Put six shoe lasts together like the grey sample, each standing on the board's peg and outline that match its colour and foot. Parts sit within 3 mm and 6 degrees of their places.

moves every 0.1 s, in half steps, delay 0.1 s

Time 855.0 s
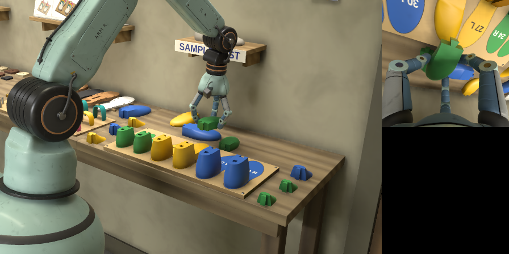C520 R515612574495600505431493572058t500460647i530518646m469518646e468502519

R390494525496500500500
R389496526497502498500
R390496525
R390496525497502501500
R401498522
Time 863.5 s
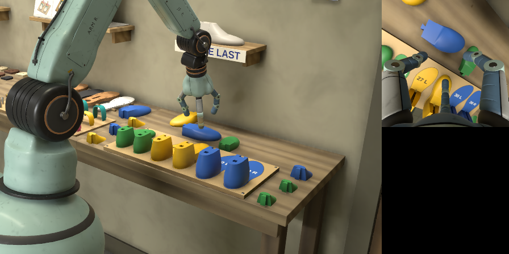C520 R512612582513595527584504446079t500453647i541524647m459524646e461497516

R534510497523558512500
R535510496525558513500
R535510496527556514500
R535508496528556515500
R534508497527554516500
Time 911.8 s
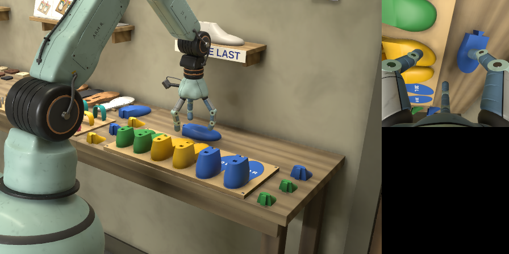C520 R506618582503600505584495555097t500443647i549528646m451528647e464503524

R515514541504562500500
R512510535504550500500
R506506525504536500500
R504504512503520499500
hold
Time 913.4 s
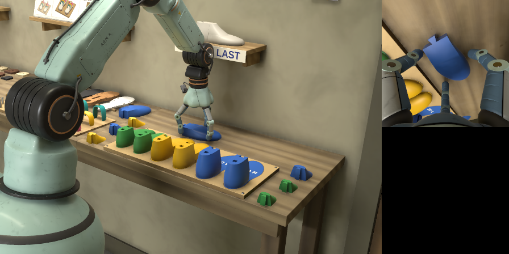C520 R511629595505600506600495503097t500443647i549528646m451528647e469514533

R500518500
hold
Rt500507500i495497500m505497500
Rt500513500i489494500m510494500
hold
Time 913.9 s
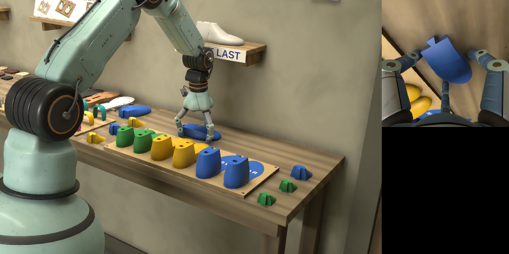C520 R511632595505600506600495503094t500445646i547527647m452528647e469516535

Rt500510500i491495500m510494500
Rt500501500i498498500m501499500
Rt500504499i494496499m505497499
Rt500507499i490494499m509496499
hold
Rt500509499i489493498m511495499
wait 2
R500496500
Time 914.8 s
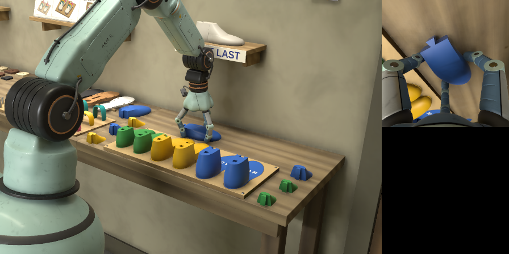C520 R511632595505600506600495503079t500452646i541524646m458523646e469516534

R498486499
R499468495502498501500
R498456485500496500500
R506454466500484500500m510498499
R517460448500470500500
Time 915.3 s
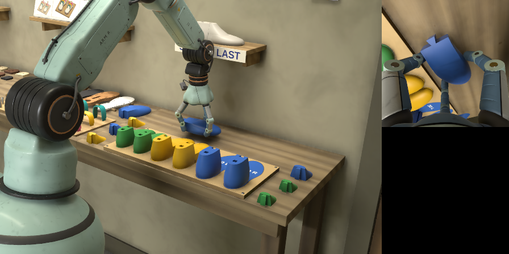C520 R511625592505600507600495506078t500454646i542524646m459522646e468512532

R535468426497456501500
R548474412497444501500
R556476407497436501500t500506500m510499499
R556476407497436501500
R557476406497436501500
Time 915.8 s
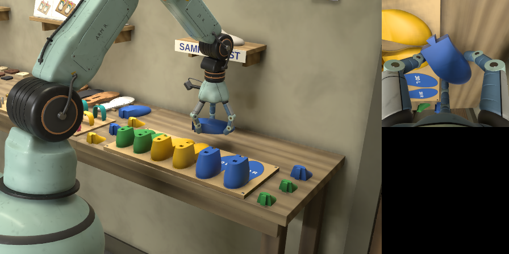C520 R522617570501600507585495552078t500454646i542524646m460523647e469504520

R555476405500436500500
R554476406500436500500
R556474407500436500500
R556476407500436500500
R554478409500438500500
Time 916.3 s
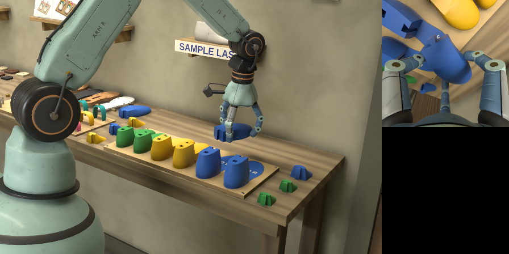C520 R537610544497600507540495591078t500454647i543524646m460523647e474500508

R548486424500446500500
R538496444500458500500
R521504466500476500500m510499499
R505510484500490500500
hold
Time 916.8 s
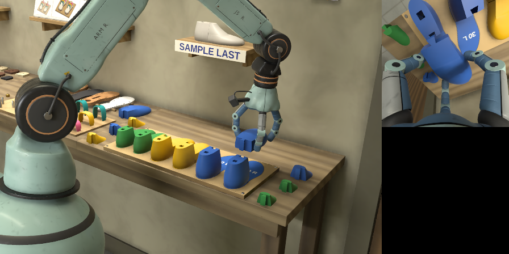C520 R547609528494600506504494600078t500454647i543524646m460523647e479501502

R500502500
hold
hold
R503500499498500499500
R505502499497498498500
R502506501497498501500
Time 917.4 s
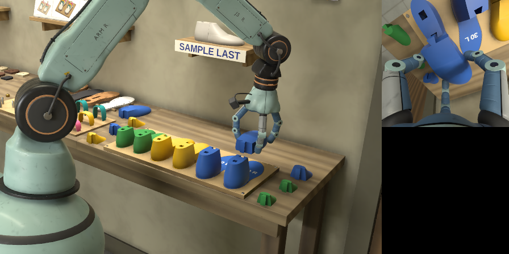C520 R547610528495600505503496600078t500454647i543524646m460523647e480502502

R495510504499498502500
R495508504
R497506501
R498506499
R500506500
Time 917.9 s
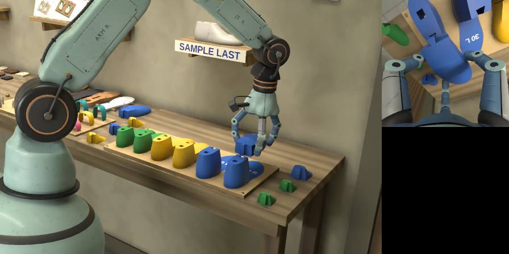C520 R546612528495600504501496600078t500454647i543524646m460523647e481503503

R500506500
R500506500
Rt501505499i487494499m509499499
hold
hold
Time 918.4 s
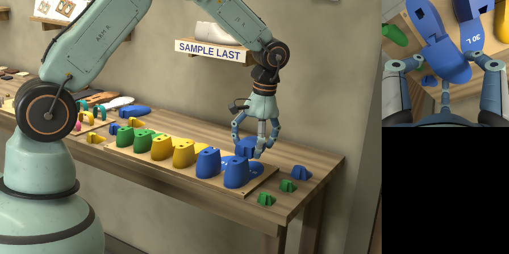C520 R546614528494600504501496600078t500454646i543524647m460524647e481503503

R500508500
R500518500
R500528500
R501536498
R501540498502502501500
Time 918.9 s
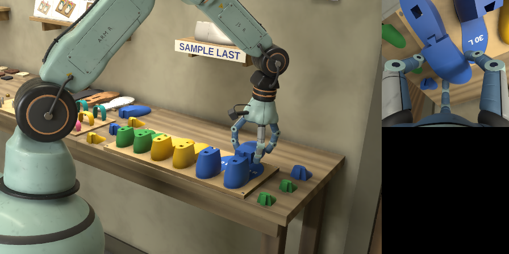C520 R546618528494600504501496600078t500454646i543524647m460524647e483505504

R501538498
R501536498
R500530500501502498500
R500520500
R500510500500502500500
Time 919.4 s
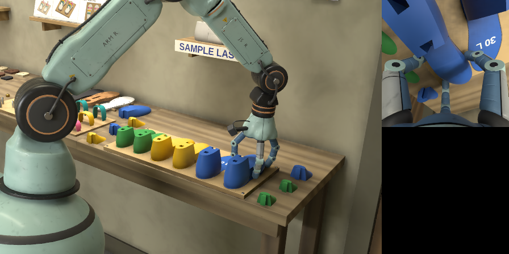C520 R547628528495600505503495600078t500455646i543524647m460524647e487509505

hold
hold
R500504500t500502500i493497500m505499500
Rt500500501i499500500m500500501
Rt500498500i502501500m498501500
Rt500496500i503502500m496502500
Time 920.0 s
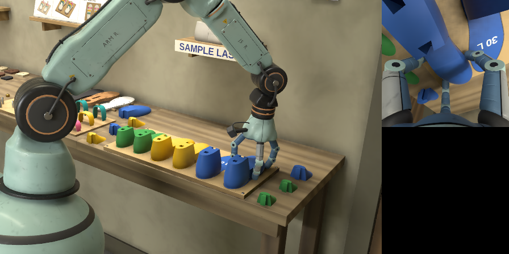C520 R547629528495600505504495600079t500454646i544525647m460524647e488510505

Rt500495500i503502500m496503500
hold
Rt500496500i500500499m496503500
Rt500496500i498499500m495503500
hold
Rt500497500m495502500
R501498498
R499488497
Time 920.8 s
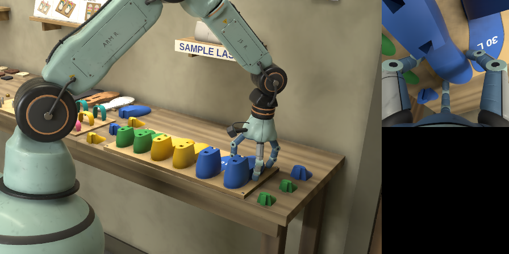C520 R547629528495600505504496600087t500449646i546526647m456526646e488510505

R500472500t500501500m499500501
R499454502m502499500
R492448509t500501500m502499500
R482454522
R465470542498502499500t500494500i505503500m495502500
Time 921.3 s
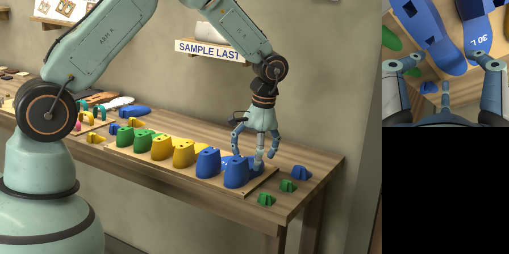C520 R546620529495600505504495600088t500448646i545526647m455527646e484506504

R448486564
R436496576498502499500
R432500583499504497500
R432502583
R431502584501502498500
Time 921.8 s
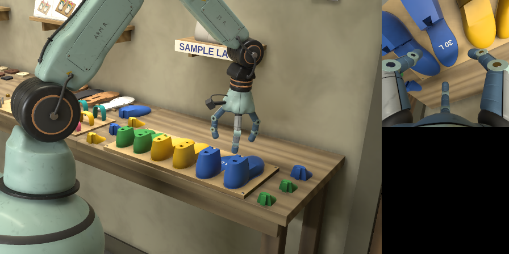C520 R532616546497600503506497600099t500443646i550528647m450529646e474501510

R432502583501504498500
R432502583
R432502583500502500500
R432502583499502497500
R432502583501504498500
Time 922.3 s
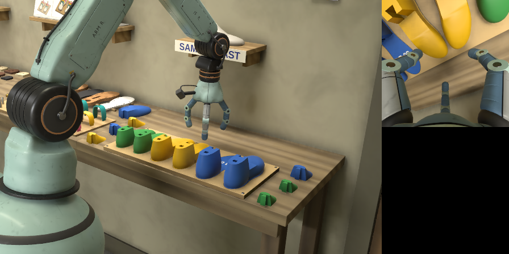C520 R513616569498600503509497600099t500443646i550528647m450529646e466501518

R434500584
R435500585500502500500
R432502585
R434502584501500498500
R432502585501500498500
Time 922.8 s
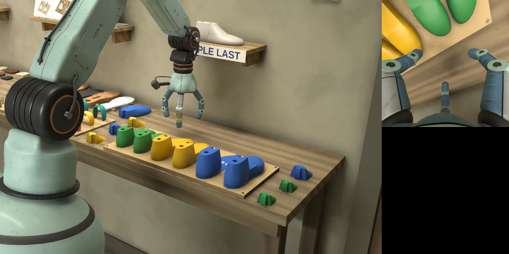C520 R495617592500600503511497599099t500443646i550529647m450529646e460505528

R435500585499500497500
R435500585
R434502586
R434502586500502500500
R435504585
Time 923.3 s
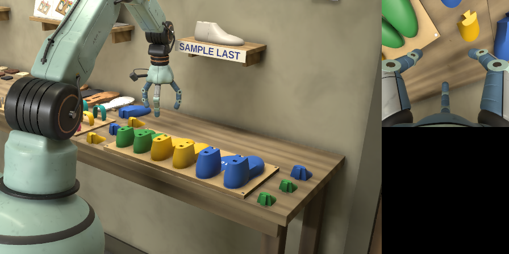C520 R475617618502600502511498599099t500443646i550529647m450529646e452517544

R439508587500502500500
R443516587500504500500
R452524583500506500500
R465524570501506503500
R476518551501504503500
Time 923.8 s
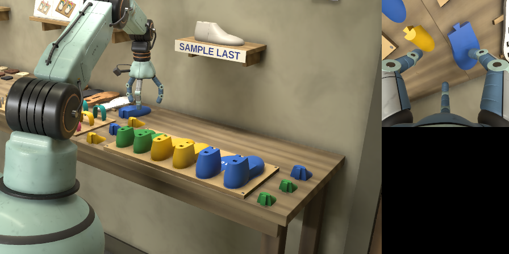C520 R460620639502600500515500599099t500443646i550529647m450529646e446534557

R487510530502504501500
hold
R501500503
hold
hold
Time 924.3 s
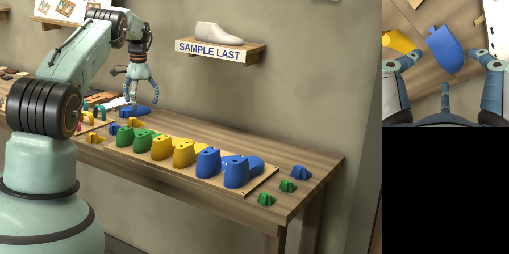C520 R457623647501600500518500598099t500443646i550529647m450529646e444546562

R501508503501498498500
R503516507
R502524508501498498500
R503528507
R501528503501500498500
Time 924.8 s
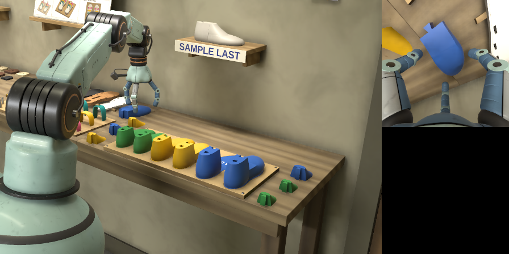C520 R457628648502600501516499599099t500443646i550529647m450529646e444549563

R501526503
R500522500
R500516500
hold
hold
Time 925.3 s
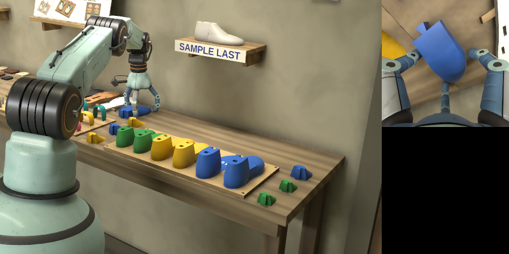C520 R457632648502600502517498599099t500443646i550528647m450529646e444551564

Ri500501500
Rt500508500i494498500m506497500
Rt500513500i489494500m511494500
Ri489494500m511494500
Rt500509500i489494500m509495500
Rt500499500i498499500m502499500
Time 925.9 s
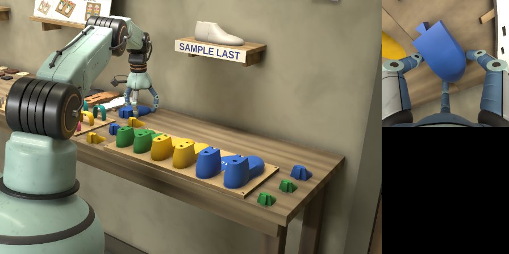C520 R457632649502600502516498599083t500453646i545526646m458524646e444551563

Rt500503500i493496500m506497500
Rt500505499i489494499m509495498
Rm509496499
Rt500508499i487493499m511495498
Rm510497499
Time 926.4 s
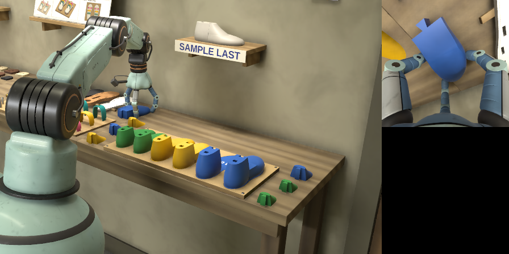C520 R457632649502600502517498599078t500455646i545525646m460522646e444551564

hold
R501504498m510497499
R501496498
R501486498
R501470498
R504456493m511498498
R514456476
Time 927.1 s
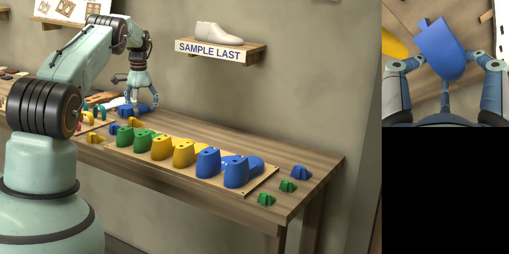C520 R458629648503600501517498599078t500456646i545525646m461522646e444549563

R528462454
R541472431500498500500
R549480418
R553484408
R553484408499498502500
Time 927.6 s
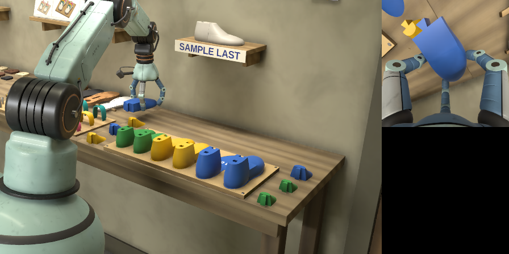C520 R468620632503600502516497599077t500456646i545525646m461523646e450523550

R552484410
R554484409
R556484410
R557486413497498501500
R562488416
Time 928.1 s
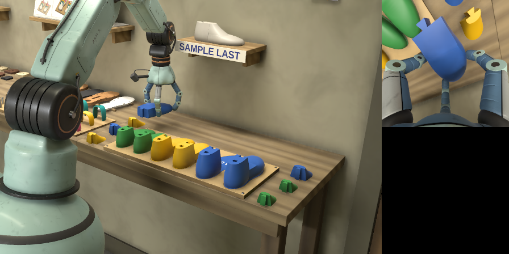C520 R483616607502600502514497599077t500456646i545525646m461523646e456508534

R565488418500500500500
R567488419500500500500
R568486417
R568488417t500505499i486494499m510498499
R566488421
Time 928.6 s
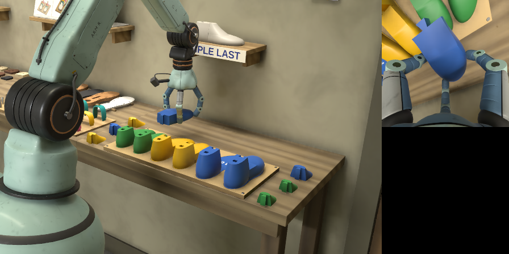C520 R499613586502600503514497599077t500456646i545525646m461523646e460502524

R568488422500498500500
R569488420
R568488417
R567488419
R566488421499500502500
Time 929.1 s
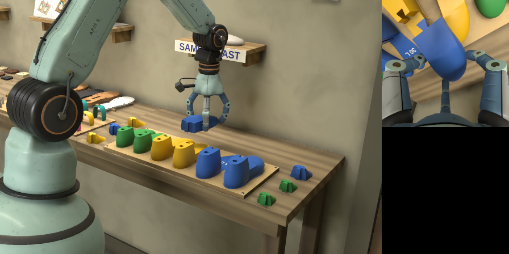C520 R519610561502600503512497599078t500456646i545525646m461523646e466497512

R565488422
R557494436
R544502454
R523510474
R507512488
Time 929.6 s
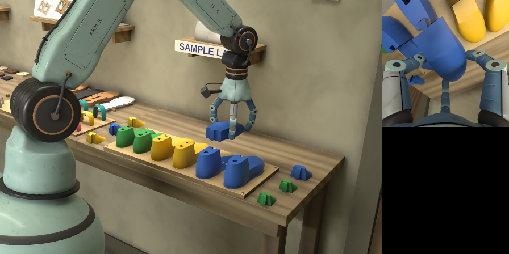C520 R534609544501600503513497599078t500456646i545525646m461523646e471498507

R500508496
hold
hold
hold
R503498495500502500500
R503498490500504500500
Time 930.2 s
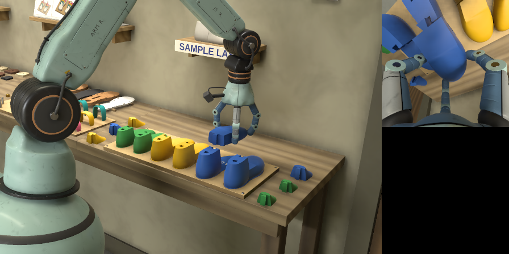C520 R535611543501600503513497599078t500456646i545525646m461523646e472498507

R499502495
R495508501
R495508504
R499506502
R500504500
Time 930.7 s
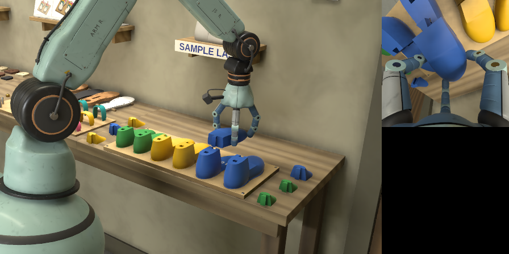C520 R534612543501600503514497599078t500456646i545525646m461523646e472499507

R498506499t501504500i486495499m510498499
R500506500
R500506500
hold
hold
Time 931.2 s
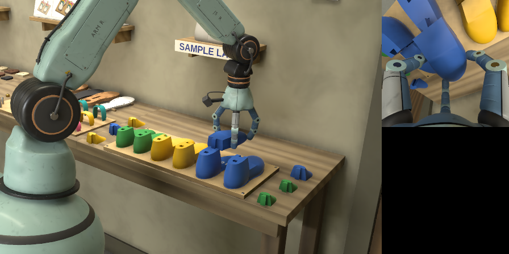C520 R534614542501600503514497599078t500456647i545526647m461523646e473499508

hold
R500508500
R499518502500498500500
R499528502
R499536502499498502500
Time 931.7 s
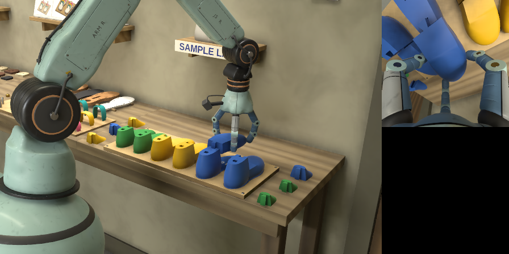C520 R534618543501600503513497599078t500456647i545526647m461523647e474501509

R499540502497498501500
R497538501498498499500i486494498
R498536499
R499532497500498500500
R501520498
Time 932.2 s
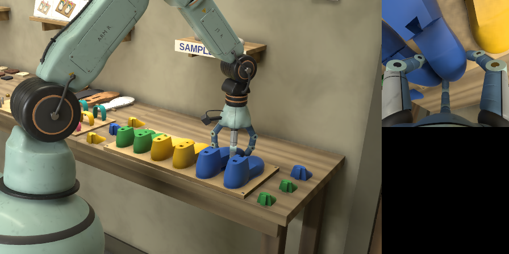C520 R534627543501600501512498599078t500456647i544526646m461523647e478505511

R502508501
R500502500500502500500
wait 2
R500504500t500503499i490495499m508499499
Rt500501500i497498500m503500500
Rt500499500i501501500m499501500
Rt500497500i502502500m497502500
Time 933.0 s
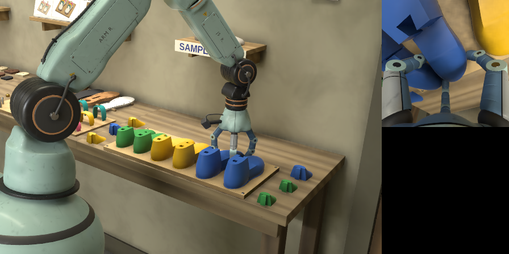C520 R534629543501600501512498599079t500456646i546526646m460523647e479506512

Rt500494500i504503500m495503500
Rt500488500i506504500m493504500
Rt500488500i506504500
Rt500490500i506503500m496502500
R500502500i504503500m497501500
R500494500t500501500i498499501m498500500
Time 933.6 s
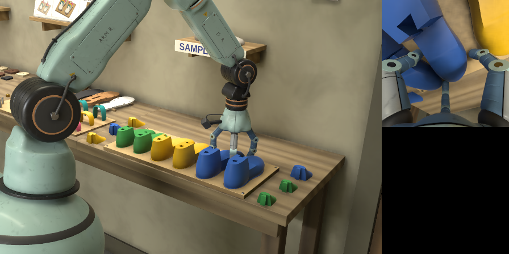C520 R534629543501600502512498599097t500443646i551530646m454527646e479506512

R500482500t500506500i494496501m504497500
R500466500t500510500i488493500m510494499
R503452499t500510500i488493500m512494500
R514452497500496500500t500499500i500500499m498501500
R527462493500490500500t500503500i496498500m504498501
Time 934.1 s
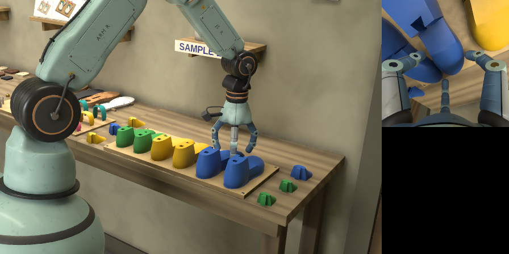C520 R534622543501600502512498599080t500451646i543525647m461523646e476503510

R552478487500482500500t500504500i496498500m504498500
R575494480500474500500t500511500i496498500m504497500
R591504477501470498500t500505500i496497500m503498500
R596508476499468497500t500505500i496497500
R596508476499468497500t500501500i499499500
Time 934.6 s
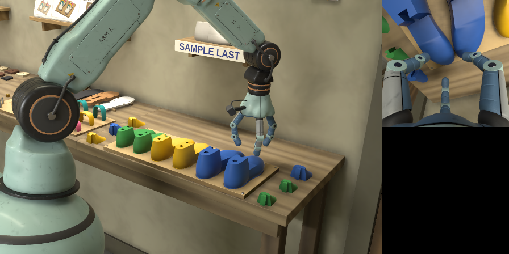C520 R553617538502600502490498599069t500458647i538522647m464520647e486510508

R593508477502470497500t500505499i495497499m506497499
R592510476502470497500t500501500i499500500m501500500
R583508478499472497500i498499500
R563506484499480497500
R540504491499486497500
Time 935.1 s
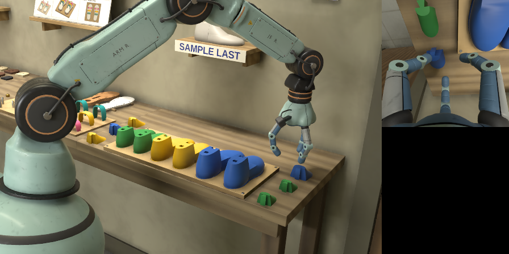C520 R575619532502600503464498593062t500461646i535520646m467519647e499522506

R519500495
R504500498501498498500
R500500500
hold
hold
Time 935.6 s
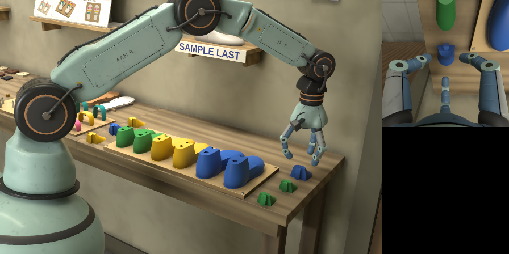C520 R581620530503600503458499591063t500461646i534520646m466520647e502526505

R499508502
R499518502
R500526500
R500532500
R500530500
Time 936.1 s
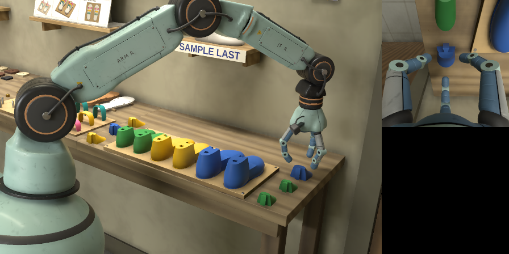C520 R581624531503600503458499591063t500461646i534520646m466520647e503528505

R500526500
R500520500
R500514500
R500508500
hold
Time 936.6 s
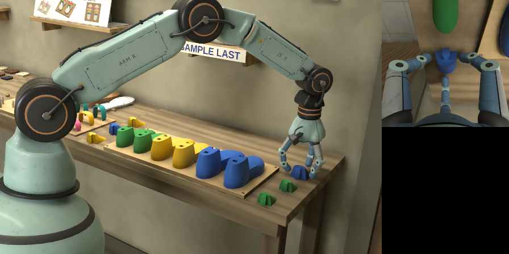C520 R581630531503600503458499591063t500461646i534520646m466520647e504531506

hold
Rt500506500i495497500m505497500
Rt500512500i490494500m510494500
Rt500511500i490494500m510494500
Rt500503499i495497499m505497499
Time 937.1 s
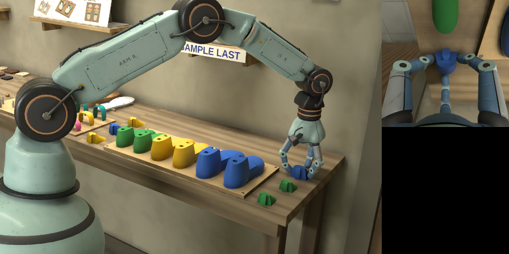C520 R581630531503600503458499591048t500469647i528516647m472516647e504531506

Rt500504498i492495497m506496497
Rt500505498m505497497
Rt500508498i492494497m506497498
Rt500507498i494495498m503498499
Rm502498500
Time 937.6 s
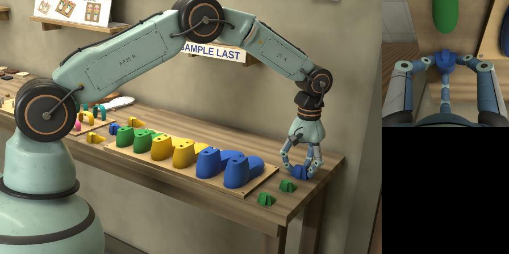C520 R581630531503600503458499591042t500470646i526516646m478513645e504531506

Ri494494498
hold
R500500500
R500492500
R500482500
R496466500500498500500i494492497m504498499
